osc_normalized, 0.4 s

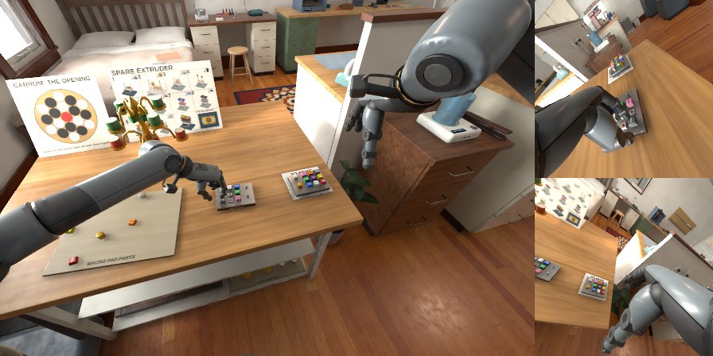R 493 -154 1142, 0 0 -100, 100 0 0, 96, tips 17 -13 122, 29 106 124, 6 107 125, -18 107 121. L 570 204 858, -1 -3 -100, -51 86 -2, 10, tips 17 -28 124, 25 -66 126, 6 -44 75, -13 -40 66. Camera 130 5 1405, 69 5 -72, 7 -100 0

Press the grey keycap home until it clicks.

[0.000, 0.002, 0.000, 0.000, 0.000, 0.001, -1.00, 0.000, 0.000, 0.000, 0.000, 0.000, 0.000, 0.000, 0.000, 0.000, 0.000, 0.000, 0.000, 0.001, 0.000, 0.019, 0.000, 0.000, 0.001, 0.80, 0.000, 0.000, 0.000, 0.000, 0.006, -0.003, 0.000, 0.000, 0.000, 0.000, 0.000, 0.000]
